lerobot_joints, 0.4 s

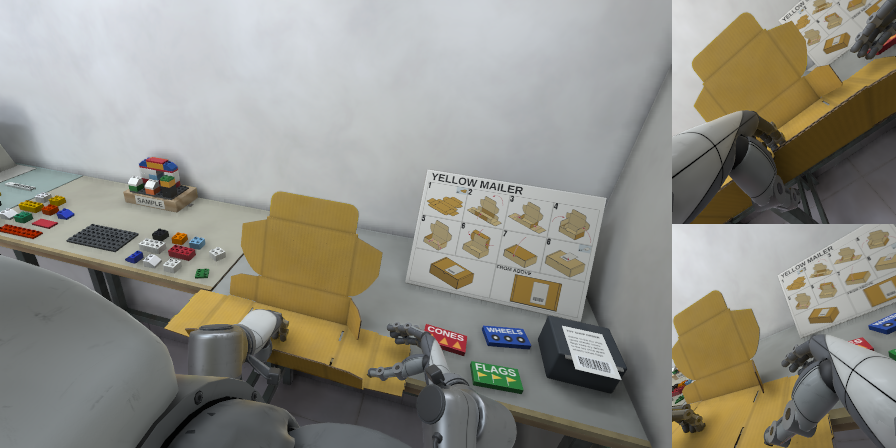R joints -6 18 1 120 56 -49 33, 549 -228 849, 25 85 -46, 97 -24 9, 89, tips 10 -2 134, 25 104 135, 7 104 135, -11 104 132. L joints 26 19 -70 113 -22 -90 77, 511 -7 807, 28 1 -96, -96 1 -28, 59, tips 12 -13 134, 25 -88 135, 7 -88 135, -11 -89 131. Torso joints 732. Base. Camera 4 -243 1437, 84 20 -50, 26 -96 6
{"right_j1.pos": -6.3, "right_j2.pos": 17.8, "right_j3.pos": 1.4, "right_j4.pos": 119.8, "right_j5.pos": 55.8, "right_j6.pos": -49.3, "right_j7.pos": 33.3, "right_grip.pos": 86, "right_thumb_x.pos": 10.1, "right_thumb_y.pos": -1.5, "right_thumb_z.pos": 133.8, "right_index_x.pos": 24.9, "right_index_y.pos": 103.5, "right_index_z.pos": 135.5, "right_middle_x.pos": 6.5, "right_middle_y.pos": 103.8, "right_middle_z.pos": 135.3, "right_ring_x.pos": -11.4, "right_ring_y.pos": 104.2, "right_ring_z.pos": 131.5, "left_j1.pos": 25.7, "left_j2.pos": 18.7, "left_j3.pos": -70.4, "left_j4.pos": 112.6, "left_j5.pos": -22.1, "left_j6.pos": -90.5, "left_j7.pos": 76.8, "left_grip.pos": 57, "left_thumb_x.pos": 12.4, "left_thumb_y.pos": -12.9, "left_thumb_z.pos": 134.0, "left_index_x.pos": 24.8, "left_index_y.pos": -88.3, "left_index_z.pos": 135.3, "left_middle_x.pos": 6.6, "left_middle_y.pos": -88.2, "left_middle_z.pos": 134.7, "left_ring_x.pos": -11.0, "left_ring_y.pos": -89.1, "left_ring_z.pos": 131.3, "t1.pos": 731.5, "forward.pos": 0.0, "left.pos": 0.0, "turn_left.pos": 0.0}

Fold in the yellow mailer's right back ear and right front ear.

{"right_j1.pos": -10.8, "right_j2.pos": 13.2, "right_j3.pos": -2.3, "right_j4.pos": 124.6, "right_j5.pos": 47.9, "right_j6.pos": -48.2, "right_j7.pos": 35.7, "right_grip.pos": 86, "right_thumb_x.pos": 10.2, "right_thumb_y.pos": -1.5, "right_thumb_z.pos": 133.9, "right_index_x.pos": 24.9, "right_index_y.pos": 103.7, "right_index_z.pos": 135.5, "right_middle_x.pos": 6.5, "right_middle_y.pos": 103.3, "right_middle_z.pos": 135.3, "right_ring_x.pos": -11.3, "right_ring_y.pos": 104.4, "right_ring_z.pos": 131.5, "left_j1.pos": 25.5, "left_j2.pos": 18.7, "left_j3.pos": -69.9, "left_j4.pos": 111.4, "left_j5.pos": -19.8, "left_j6.pos": -89.4, "left_j7.pos": 76.8, "left_grip.pos": 59, "left_thumb_x.pos": 12.5, "left_thumb_y.pos": -12.6, "left_thumb_z.pos": 134.0, "left_index_x.pos": 24.9, "left_index_y.pos": -88.9, "left_index_z.pos": 135.4, "left_middle_x.pos": 6.6, "left_middle_y.pos": -92.1, "left_middle_z.pos": 138.6, "left_ring_x.pos": -11.0, "left_ring_y.pos": -89.0, "left_ring_z.pos": 131.4, "t1.pos": 731.8, "forward.pos": 0.1, "left.pos": -0.1, "turn_left.pos": 0.0}
